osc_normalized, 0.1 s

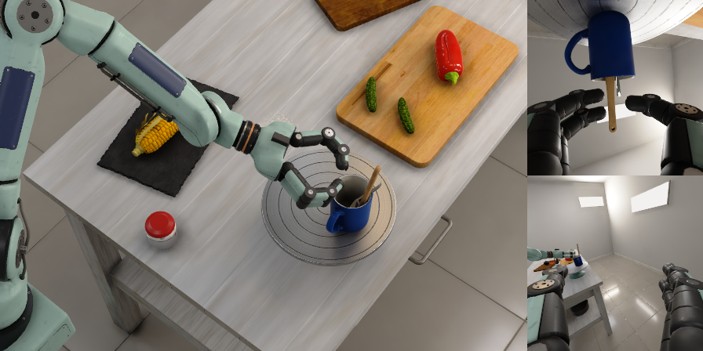R 467 -70 1231, 49 86 -12, 84 -51 -20, 152, tips 0 -92 177, 15 90 178, -15 90 178. L 450 740 1090, 88 35 -31, -36 93 3, 29, tips 0 27 159, 15 -25 160, -15 -25 160. Camera 917 -7 2462, -36 41 -84, 78 62 -3

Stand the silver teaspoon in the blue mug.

[0.000, 0.000, 0.000, 0.000, 0.000, 0.000, -1.00, 0.000, 0.000, 0.000, 0.000, 0.000, 0.000, 0.000, 0.000, 0.000, -0.081, -0.031, 0.028, 0.000, 0.000, 0.000, 0.60, 0.000, 0.007, 0.000, 0.000, -0.007, -0.001, 0.000, 0.000, 0.000]
